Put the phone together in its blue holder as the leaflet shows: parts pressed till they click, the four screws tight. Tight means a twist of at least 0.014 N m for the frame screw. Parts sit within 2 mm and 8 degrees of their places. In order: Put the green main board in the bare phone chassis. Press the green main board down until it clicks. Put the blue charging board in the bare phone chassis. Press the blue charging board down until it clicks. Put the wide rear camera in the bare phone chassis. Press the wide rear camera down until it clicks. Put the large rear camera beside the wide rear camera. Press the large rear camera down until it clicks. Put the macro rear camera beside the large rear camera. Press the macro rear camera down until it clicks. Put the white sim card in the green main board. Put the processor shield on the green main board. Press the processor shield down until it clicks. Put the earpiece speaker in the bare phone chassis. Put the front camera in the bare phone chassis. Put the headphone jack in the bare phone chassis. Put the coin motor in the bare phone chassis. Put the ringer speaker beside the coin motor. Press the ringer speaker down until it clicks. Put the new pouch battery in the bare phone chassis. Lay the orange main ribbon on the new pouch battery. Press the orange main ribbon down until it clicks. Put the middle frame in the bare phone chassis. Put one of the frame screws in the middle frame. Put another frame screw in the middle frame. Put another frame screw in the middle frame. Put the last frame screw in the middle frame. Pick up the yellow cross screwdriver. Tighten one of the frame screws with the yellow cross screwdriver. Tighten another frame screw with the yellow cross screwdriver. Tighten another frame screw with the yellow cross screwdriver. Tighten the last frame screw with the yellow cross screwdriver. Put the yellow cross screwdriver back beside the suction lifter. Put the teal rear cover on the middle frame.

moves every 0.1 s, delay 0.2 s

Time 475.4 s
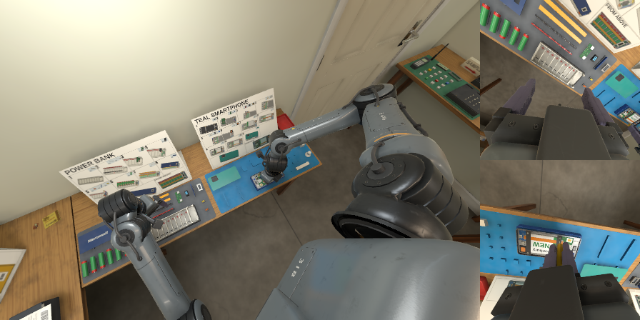C566 R534704313500600500418500442013e596598334 L421671267500600500561500579094e470643196 E448566

R500501500500556500500
R500501500500555500500
R500501500500555500500
R500501500500555500500
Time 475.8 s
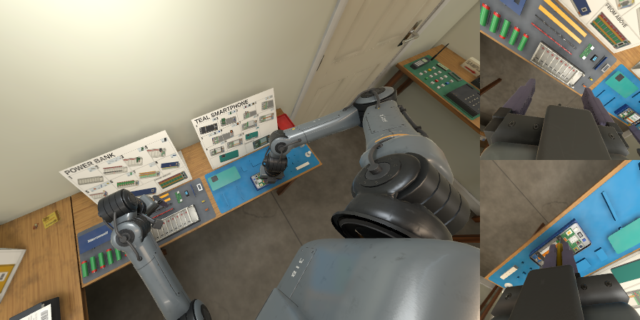C566 R534704313500600500403500523013e597599333 L421671267500600500561500579094e470643196 E448566

R500501500500555500500e500501499
R500501500500555500500
R500501500500555500500
R500501500500556500500
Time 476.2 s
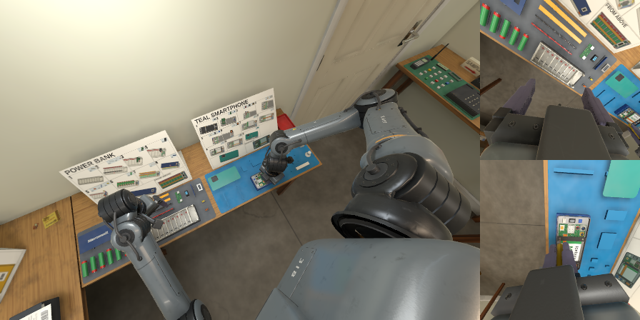C567 R534705313500600500462500592013e598600332 L421671267500600500561500579094e470643196 E448566

R500501500500556500500
R500501500500555500500
R500501499500555500500
R500501499500555500500
